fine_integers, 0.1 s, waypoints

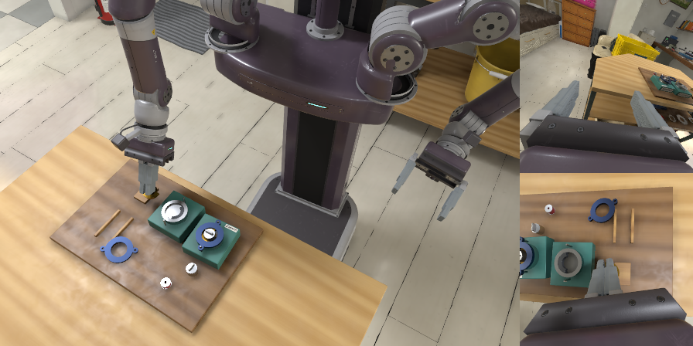R 430 -211 75, 49 7 -87, 12 -99 -2, 3. L 227 341 119, 96 -17 -24, -14 -98 12, 94. Base. Camera 827 285 876, -54 -28 -79, -45 89 -1
43006,-21064,7465,-29883,-1674,-7938,327,22658,34112,11950,23390,-525,18057,9400,0,0,0

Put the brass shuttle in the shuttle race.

43444,-20787,7706,-30135,-738,-7551,0,22690,34045,11942,23392,-543,18065,9400,34,47,2
